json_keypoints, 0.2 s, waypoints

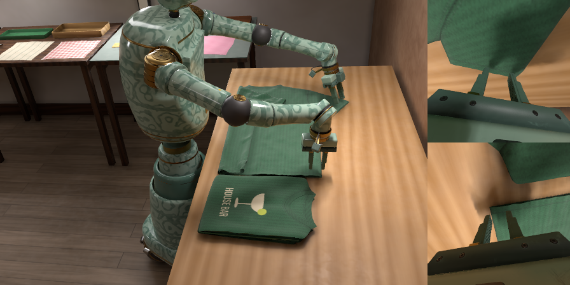R 582 -275 45, -4 1 -100, -100 -6 4, 30. L 687 214 37, 29 -17 -94, 50 87 0, 40. Base. Camera 523 -1519 993, -19 81 -56, 98 17 -10
{"right": {"points": [587.3, -275.7, 165.1, 607.2, -273.2, 44.2, 556.9, -276.4, 46.3]}, "left": {"points": [651.5, 234.2, 150.1, 701.7, 239.6, 37.1, 671.6, 187.6, 37.3]}, "base": [0.0, 0.0, 0.000]}

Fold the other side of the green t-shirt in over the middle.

{"right": {"points": [581.6, -275.4, 150.6, 606.0, -274.4, 30.5, 555.5, -275.0, 30.8]}, "left": {"points": [655.0, 244.0, 141.6, 709.2, 246.9, 30.4, 678.3, 195.4, 30.2]}, "base": [0.2, 0.0, 0.000]}
